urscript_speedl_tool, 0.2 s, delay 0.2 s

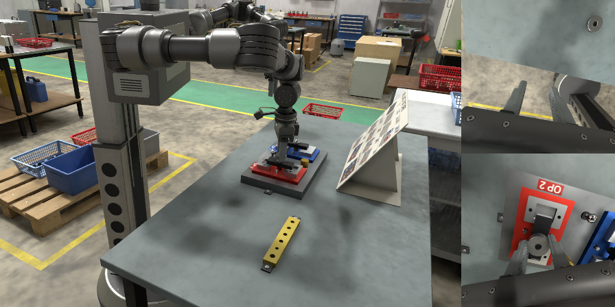R 180 477 981, 0 100 0, 0 0 100, 35. L 212 421 1545, 0 100 0, -47 0 -88, 40. Base. Camera 1422, 1 44 90, 100 -3 0

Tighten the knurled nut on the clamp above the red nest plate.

speedl(in_tool([0.000, 0.000, 0.000, 0.00, 0.00, 0.02]), a=5) # right
rq_move(149) # right
speedl(in_tool([0.000, 0.000, 0.000, 0.00, 0.00, 0.00]), a=5) # left
rq_move(161) # left
set_base([0.000, 0.000, 0.00])
